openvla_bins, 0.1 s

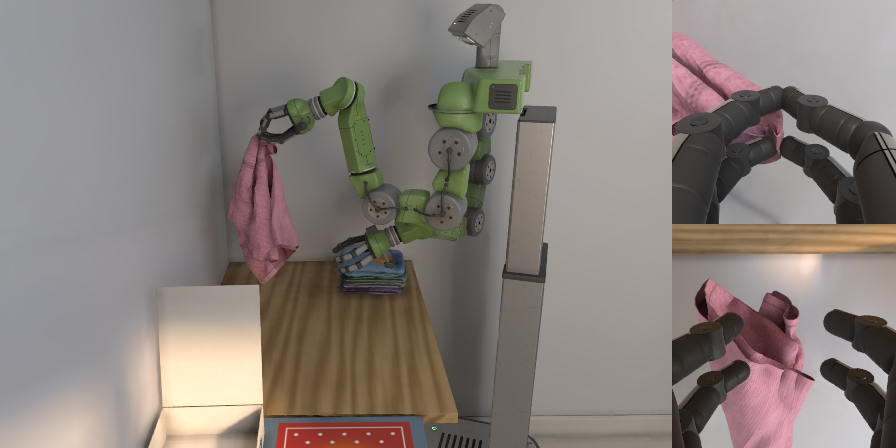R 13 102 1833, -91 41 8, 6 33 -94, 50, tips 18 -33 146, 18 33 147, -18 33 147, -18 -33 147. L -198 -250 1708, -90 35 24, -43 -78 -47, 0, tips 19 3 147, 18 -6 148, -18 -12 145, -18 4 146. Base. Camera 910, -1 -94 -33

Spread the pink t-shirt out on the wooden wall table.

128 128 128 128 128 128 101 128 128 128 128 128 128 128 128 128 128 128 128 127 128 128 132 125 126 0 128 128 128 128 128 128 128 128 128 128 128 128 128 128 128
